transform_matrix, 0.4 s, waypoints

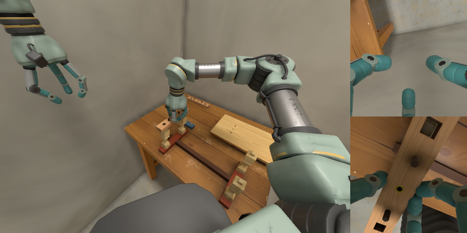R 516 -172 192, 6 1 -100, -91 -42 -6, 25, tips 0 -35 147, 12 10 142, -3 11 141. L 510 175 398, 0 0 -100, -76 65 0, 48, tips 0 32 146, 28 -16 147, -28 -16 146. Base. Head -19 40. Camera 107 -28 576, 72 -25 -65, -33 -95 0
right matrix: 0.417 -0.906 0.064 0.516 -0.909 -0.417 0.013 -0.172 0.015 -0.063 -0.998 0.192; gripper: 0.025; thumb: 0.000 -0.035 0.147; index: 0.012 0.010 0.142; middle: -0.003 0.011 0.141
left matrix: -0.647 -0.762 -0.002 0.510 -0.762 0.647 -0.001 0.175 0.002 0.001 -1.000 0.398; gripper: 0.048; thumb: 0.000 0.032 0.146; index: 0.028 -0.016 0.147; middle: -0.028 -0.016 0.146
base: 0.000 0.000 0.000
head: -0.332 0.701

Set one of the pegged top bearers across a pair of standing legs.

right matrix: 0.418 -0.907 0.060 0.516 -0.908 -0.418 0.005 -0.172 0.020 -0.057 -0.998 0.186; gripper: 0.010; thumb: 0.000 -0.001 0.131; index: 0.015 -0.009 0.137; middle: -0.007 -0.014 0.135
left matrix: -0.647 -0.762 -0.001 0.510 -0.762 0.647 -0.001 0.175 0.002 0.000 -1.000 0.398; gripper: 0.049; thumb: 0.000 0.033 0.146; middle: -0.028 -0.016 0.147
